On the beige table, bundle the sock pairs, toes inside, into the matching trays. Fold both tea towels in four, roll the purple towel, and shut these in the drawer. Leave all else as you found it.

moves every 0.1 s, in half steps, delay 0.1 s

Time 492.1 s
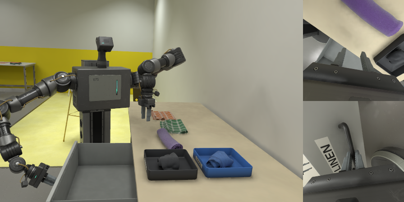C512 R389675531586549511451587494012e301592562 L494602586500600500553500415045e536514629

R500500500
hold
hold
hold
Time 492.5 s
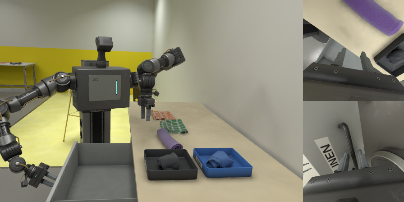C512 R388675531586550511451587494030e301592562 L494602586500600500553500415045e535514629

R502502501 L501500503
R498500499
R476490499 L500500500
R451478495
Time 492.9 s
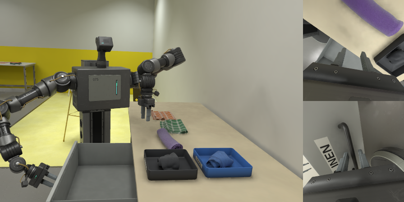C512 R388675531586550511451587494030e301592562 L494602587500600500553500415045e536514629

R442470495500500500503
R451468495
R472476497
hold
